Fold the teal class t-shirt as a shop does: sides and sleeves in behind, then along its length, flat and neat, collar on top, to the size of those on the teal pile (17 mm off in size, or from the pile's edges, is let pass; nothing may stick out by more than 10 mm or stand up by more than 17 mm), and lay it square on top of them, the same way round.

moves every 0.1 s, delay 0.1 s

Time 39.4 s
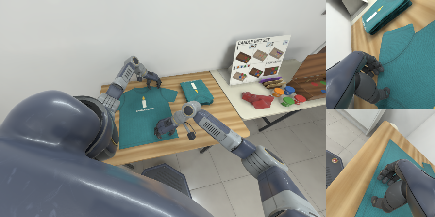C556 R503651306500600500403500478040t515519624i521575625m504575625r488575622l473577610e585605264 L482651398500600500403500478040t515480624i521426625m504426626r488425622l473423610e436603322 E530556

R500503499 L500501499
R500502498 L501501499
R500502498
R500503499 L500500498
R500503499 L500501498
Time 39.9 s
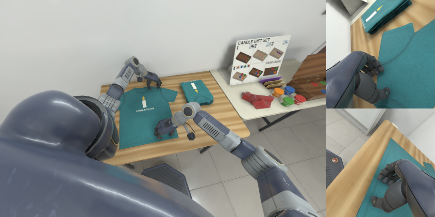C556 R503653306500600500403500478040t515519624i521575625m504575625r488575622l473577610e584606264 L482652398500600500403500478040t515480624i521426625m504426626r488425622l473423610e436603322 E530556

R500502499
R501503499 L500500499
L500501499
Rt500500501i500500501
hold
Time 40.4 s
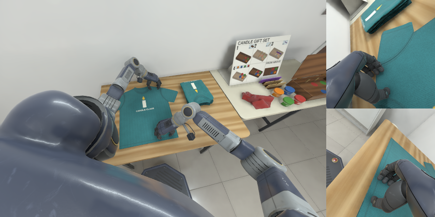C556 R503653307500600500403500478040t515519624i521574625m504574625r488575622l473577610e584606264 L482653398500600500403500478040t515480624i521426625m504426626r488425622l473423610e436604322 E530556

L500500499
L500501499
Rt499500500
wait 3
R501502499 L501501499t500500501
hold
Ri500500499 L500502499i500499500
